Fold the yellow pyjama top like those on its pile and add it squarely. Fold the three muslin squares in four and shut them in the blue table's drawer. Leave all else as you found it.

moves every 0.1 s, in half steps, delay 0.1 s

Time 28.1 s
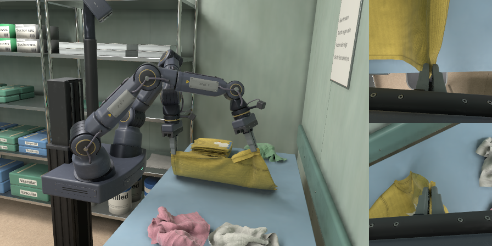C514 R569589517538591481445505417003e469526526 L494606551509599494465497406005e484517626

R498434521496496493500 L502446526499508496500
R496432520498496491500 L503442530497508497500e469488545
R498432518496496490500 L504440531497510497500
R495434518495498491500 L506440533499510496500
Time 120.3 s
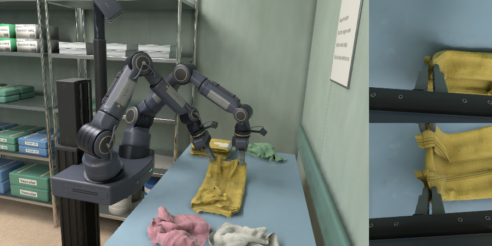C514 R537622576551586501477514404004e453516555 L568622567508599507473509404008e500527591

R487460463504498496500 L487458463504500496500
R489462461506500495500 L487464460504500496500
R487466463507500496500 L486468461504500496500
R486474461506498497500 L486474461504500496500
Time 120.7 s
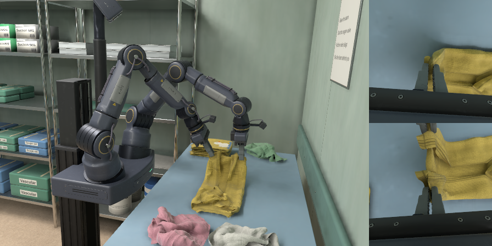C514 R536614568553585505478519404004e450511547 L566614560510599510473513404008e496526588

R486480458504498496500 L487478460503500494500
R486482456506498495500 L485482457503500494500
R485484454506498495500 L485484454504500496500
R483486453507500496500 L483486453504500496500
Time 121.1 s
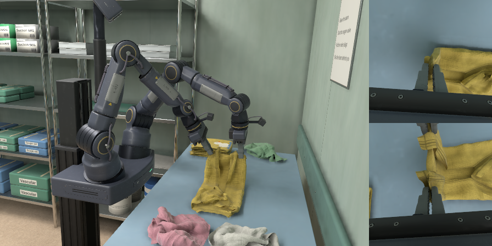C514 R533609559555583509480524405004e446507536 L564609551514598513474516405008e493526583

R483488453507500496500 L484488450503500494500
R482488451506498495500 L484490450503500494500
R483492453506498495500 L483492453503500494500
R485496451506498495500 L483496453503500494500
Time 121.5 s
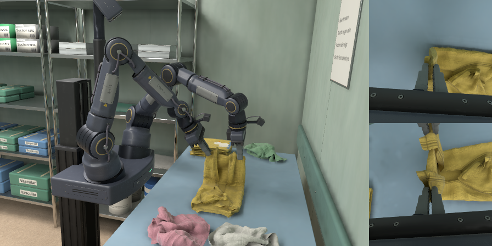C514 R530607549558580514482529406004e442505524 L560607540517597516475520405008e490529576

R483500453504498496500 L485500454503500494500
R483506455504500496500 L485508454504500496500
R485514457504500496500 L486514456503500494500
R486522456506498497500 L486520458502500496500
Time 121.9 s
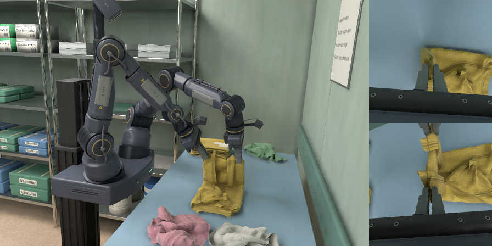C514 R527607538561578517484533407004e439505512 L557607529521596519476524406008e488533569

R485526457506498497500 L485524457502500496500
R486526458504500496500 L485528457503500494500
R485528460503500497500 L485530460
R486528461503500497500 L487528463503500497500
